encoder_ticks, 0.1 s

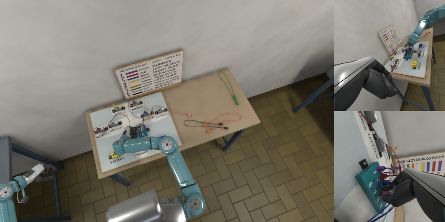R joints 104 3 -103 78 47 -99 67, 606 -73 60, 4 -58 -82, 100 -3 7, 2, tips 13 35 124, 15 60 126, 7 45 63. L joints 128 82 -94 90 129 -77 -25, 472 391 242, -4 -31 -95, -75 63 -17, 15, tips 15 -26 125, 15 -67 125, 6 -43 74. Torso joints 230. Base. Camera 98 -129 1356, 41 -13 -90, -34 -94 -2
3231,2077,877,2934,2583,922,2805,2,13,35,124,15,60,126,7,45,63,3506,2983,977,3068,3512,1167,1767,15,15,-26,125,15,-67,125,6,-43,74,230,0,0,2048

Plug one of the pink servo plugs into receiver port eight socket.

3220,2055,867,2915,2565,887,2858,0,17,54,117,19,37,117,7,45,64,3506,2982,977,3068,3512,1167,1767,15,15,-27,124,15,-68,125,6,-43,74,230,0,0,2048
